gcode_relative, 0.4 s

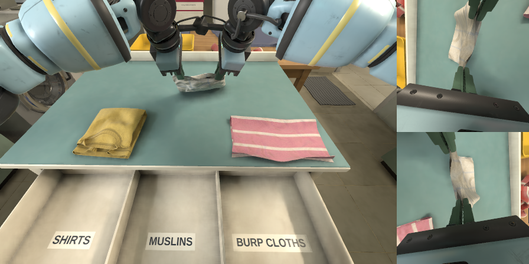R 689 -61 906, 43 17 -89, 90 0 44, 4. L 689 54 906, 44 -14 -89, -90 1 -44, 2. Base. Head 0 48. Camera 239 0 1149, 67 0 -74, 0 -100 0

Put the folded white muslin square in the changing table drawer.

T1 G91 G1 X-24.9 Y3.0 Z35.3 A0.0 B0.4 C0.0 S6.5
T2 G91 G1 X-25.0 Y3.8 Z34.5 A-0.1 B0.4 C0.0 S0.0
